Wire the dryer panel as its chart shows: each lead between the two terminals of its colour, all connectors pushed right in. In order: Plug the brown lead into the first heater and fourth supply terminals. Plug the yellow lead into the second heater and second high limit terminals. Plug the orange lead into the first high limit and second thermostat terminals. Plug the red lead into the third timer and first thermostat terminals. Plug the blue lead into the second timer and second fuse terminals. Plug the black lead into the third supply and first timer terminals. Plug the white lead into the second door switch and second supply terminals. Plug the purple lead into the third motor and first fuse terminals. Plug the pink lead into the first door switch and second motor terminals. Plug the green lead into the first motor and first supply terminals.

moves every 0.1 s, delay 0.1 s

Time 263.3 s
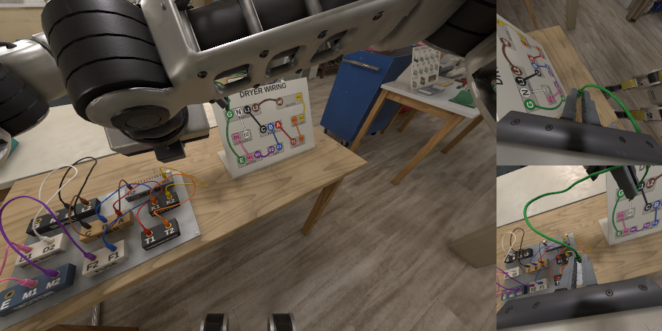C545 R461549314473574561592500540011e547495300 L482549357566574487481500402011e416521306 E500545

B443496570
B448496563
B456497554
R502501502 B465498543
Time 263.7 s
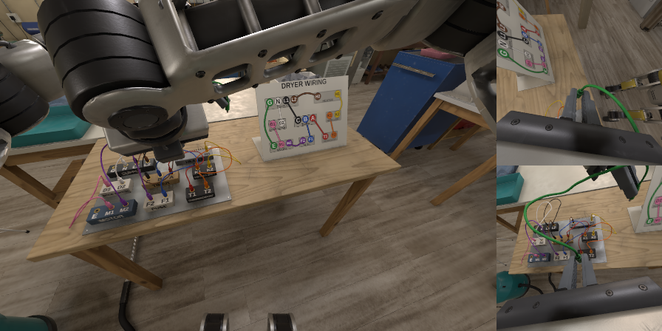C545 R461549314473574561592500540011e546495299 L482549357566574487481501402011e416521305 E500545

L501501501 B476499530
B487500516
L502501501 B499500507
B510500511
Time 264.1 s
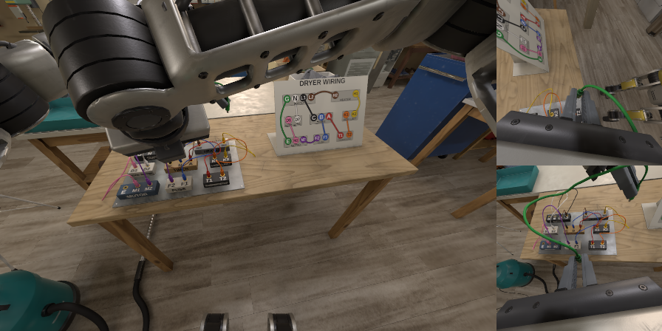C545 R461549314473574562592500540011e545496298 L482549357566574488481501402011e414521301 E500545

L501501502 B519501524
L499501502 B528502538
B536502549
L498501501 B544502559
